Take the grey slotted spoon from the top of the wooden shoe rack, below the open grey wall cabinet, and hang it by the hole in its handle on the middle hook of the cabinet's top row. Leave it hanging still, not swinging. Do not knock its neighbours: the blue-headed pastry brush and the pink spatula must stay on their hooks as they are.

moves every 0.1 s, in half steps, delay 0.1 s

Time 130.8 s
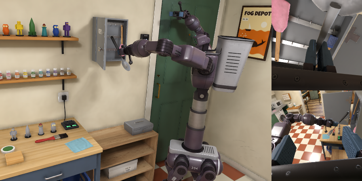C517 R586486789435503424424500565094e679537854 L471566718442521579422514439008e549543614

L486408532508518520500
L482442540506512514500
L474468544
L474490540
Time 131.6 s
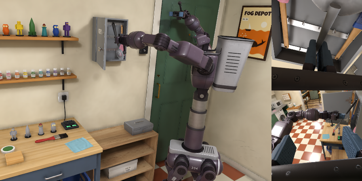C517 R586486789435503424424500565094e679537854 L464547731451507587413505451008e546537628

hold
hold
hold
L498500502500500502500
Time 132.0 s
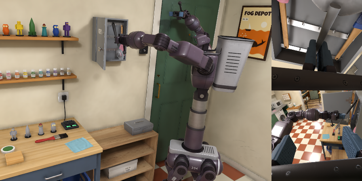C517 R586486789435503424424500565094e679537854 L464547731451507587413505451008e546537628

L494502508
L490506516498498502500
L486506520498494502500
L486506522498494502500
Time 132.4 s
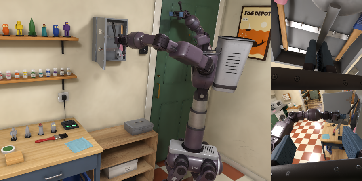C517 R586486789435503424424500565094e679537854 L463547733450507587413503450008e545538630

L488506518
L490504514500498500500
L492506508e498496514
L496504506e498496510
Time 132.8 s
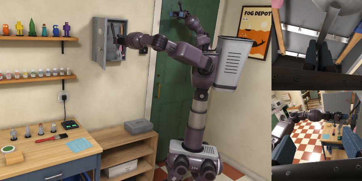C517 R586486789435503424424500565094e679537854 L460548737448508585415503448008e543539634

L496504506e498500508
L496506508e496506508
L494508506e496506508
L496506506e496506506
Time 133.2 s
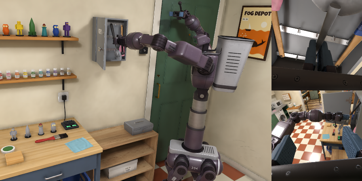C517 R586486789435503424424500565094e679536854 L459550738448508585415503448008e543539636

L496504506e496508506
L494506512502500504500
L490508516506500506500
L486510522514500508500
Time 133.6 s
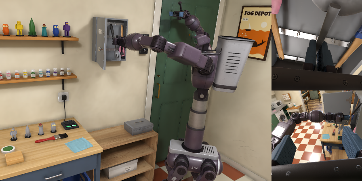C517 R586486789435503424424500565094e679537854 L459550739448507585415502448008e542541638

L484512524520500512500
L482512528522500514500
L482512528522500516500
L482510528524500516500
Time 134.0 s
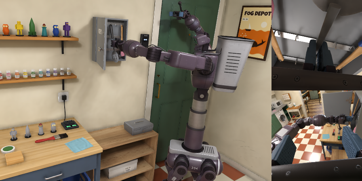C517 R586486789435503424424500565094e679537854 L455553745448491585414502448008e537559640

L482510524522500514500e492580544
L488506514
hold
hold
